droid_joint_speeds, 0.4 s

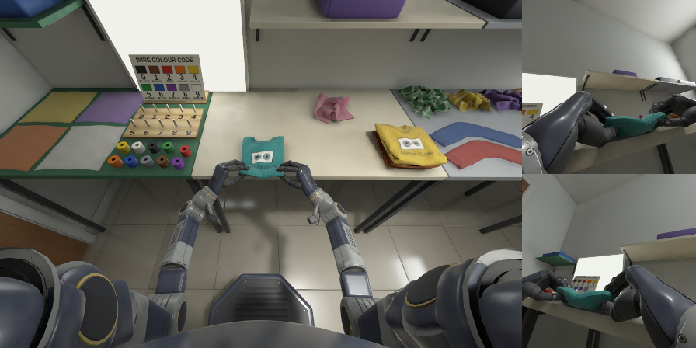R joints 53 5 -52 66 131 -60 -104, 514 -71 788, 51 82 -27, 47 0 88, 4, tips 16 36 124, 23 55 126, 4 54 125, -13 51 123, -27 51 109. L joints 26 5 -23 65 129 -61 -104, 519 62 788, 51 -82 -27, -47 0 -88, 3, tips 16 -36 124, 23 -54 126, 4 -54 125, -12 -50 122, -27 -50 109. Torso joints 505. Base. Head 0 55. Camera 105 0 1355, 57 0 -82, 0 -100 0

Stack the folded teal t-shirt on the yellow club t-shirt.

[0.01, -0.01, 0.01, 0.11, -0.05, 0.04, 0.08, 1.00, 0.000, 0.000, 0.000, 0.000, 0.000, 0.000, 0.000, 0.000, 0.000, 0.000, 0.000, 0.000, 0.000, -0.002, 0.000, 0.01, -0.01, 0.01, 0.12, -0.05, 0.04, 0.09, 1.00, 0.000, 0.000, 0.000, -0.001, 0.002, -0.002, 0.000, 0.000, 0.000, 0.000, 0.000, 0.000, 0.000, 0.000, 0.000, 0.000, 0.000, 0.000, 0.000, 0.00, 0.00]
